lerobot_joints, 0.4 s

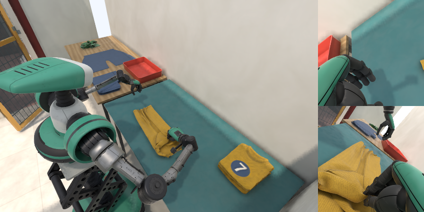R joints 28 63 -33 89 128 -65 -86, 457 -247 848, 7 42 -91, 16 89 42, 0, tips 13 41 125, 21 49 125, 1 50 126, -13 47 122, -27 49 109. L joints 39 39 -27 107 31 -83 32, 562 223 907, 0 0 -100, -100 -1 0, 39, tips 15 -20 124, 21 -73 125, 4 -74 125, -13 -74 122, -27 -76 109. Torso joints 248. Base. Camera -38 -705 1717, 50 56 -66, 73 -68 -2
{"right_j1.pos": 28.2, "right_j2.pos": 63.0, "right_j3.pos": -32.7, "right_j4.pos": 89.2, "right_j5.pos": 127.8, "right_j6.pos": -65.2, "right_j7.pos": -86.0, "right_grip.pos": 0, "right_thumb_x.pos": 12.7, "right_thumb_y.pos": 40.6, "right_thumb_z.pos": 125.4, "right_index_x.pos": 21.1, "right_index_y.pos": 49.2, "right_index_z.pos": 125.3, "right_middle_x.pos": 1.5, "right_middle_y.pos": 49.8, "right_middle_z.pos": 125.8, "right_ring_x.pos": -12.8, "right_ring_y.pos": 47.2, "right_ring_z.pos": 121.7, "right_little_x.pos": -27.4, "right_little_y.pos": 49.0, "right_little_z.pos": 109.2, "left_j1.pos": 39.0, "left_j2.pos": 38.7, "left_j3.pos": -27.2, "left_j4.pos": 106.7, "left_j5.pos": 30.9, "left_j6.pos": -83.1, "left_j7.pos": 32.4, "left_grip.pos": 40, "left_thumb_x.pos": 14.9, "left_thumb_y.pos": -19.8, "left_thumb_z.pos": 123.9, "left_index_x.pos": 20.9, "left_index_y.pos": -73.3, "left_index_z.pos": 125.3, "left_middle_x.pos": 4.2, "left_middle_y.pos": -73.7, "left_middle_z.pos": 125.0, "left_ring_x.pos": -12.7, "left_ring_y.pos": -73.9, "left_ring_z.pos": 121.9, "left_little_x.pos": -27.4, "left_little_y.pos": -75.7, "left_little_z.pos": 109.2, "t1.pos": 248.4, "forward.pos": 0.0, "left.pos": 0.0, "turn_left.pos": 0.0}

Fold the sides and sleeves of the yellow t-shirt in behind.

{"right_j1.pos": 27.0, "right_j2.pos": 61.7, "right_j3.pos": -31.6, "right_j4.pos": 86.6, "right_j5.pos": 130.1, "right_j6.pos": -66.6, "right_j7.pos": -89.3, "right_grip.pos": 0, "right_thumb_x.pos": 19.9, "right_thumb_y.pos": 81.0, "right_thumb_z.pos": 104.0, "right_index_x.pos": 18.6, "right_index_y.pos": 29.0, "right_index_z.pos": 115.5, "right_middle_x.pos": 4.6, "right_middle_y.pos": 38.5, "right_middle_z.pos": 119.9, "right_ring_x.pos": -12.8, "right_ring_y.pos": 47.4, "right_ring_z.pos": 121.7, "right_little_x.pos": -27.2, "right_little_y.pos": 49.1, "right_little_z.pos": 109.2, "left_j1.pos": 39.0, "left_j2.pos": 38.7, "left_j3.pos": -27.3, "left_j4.pos": 106.7, "left_j5.pos": 30.9, "left_j6.pos": -83.1, "left_j7.pos": 32.4, "left_grip.pos": 41, "left_thumb_x.pos": 14.8, "left_thumb_y.pos": -19.6, "left_thumb_z.pos": 123.9, "left_index_x.pos": 21.0, "left_index_y.pos": -73.4, "left_index_z.pos": 125.3, "left_middle_x.pos": 4.2, "left_middle_y.pos": -74.0, "left_middle_z.pos": 125.0, "left_ring_x.pos": -12.6, "left_ring_y.pos": -73.3, "left_ring_z.pos": 121.8, "left_little_x.pos": -27.2, "left_little_y.pos": -75.8, "left_little_z.pos": 108.8, "t1.pos": 248.4, "forward.pos": 0.1, "left.pos": 0.0, "turn_left.pos": 0.0}
